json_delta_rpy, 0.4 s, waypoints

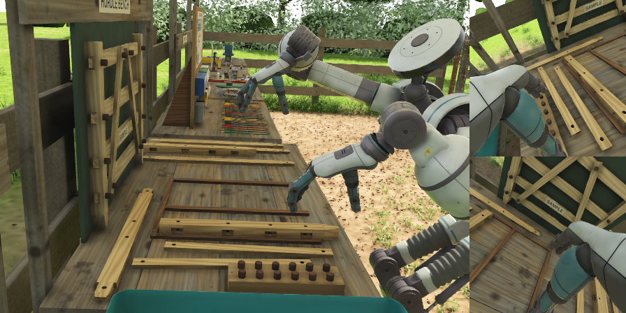R 693 37 304, 0 0 -100, 100 0 0, 119, tips 21 -14 152, 30 130 154, 6 130 155. L 588 573 193, 1 -25 -97, -100 3 -2, 119, tips 21 14 152, 30 -130 154, 6 -130 154. Base. Camera 834 1540 588, -3 -96 -29, -100 2 5

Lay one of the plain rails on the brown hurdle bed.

{"right": {"position": {"x": 0.0, "y": -0.2, "z": 0.0}, "rotation": {"roll": 0.1, "pitch": 0.0, "yaw": 0.0}}, "left": {"position": {"x": 142.0, "y": -57.1, "z": -51.1}, "rotation": {"roll": -1.9, "pitch": 0.9, "yaw": -2.3}}, "base": {"forward": 0.0, "left": -0.1, "turn_left": 0.0}}
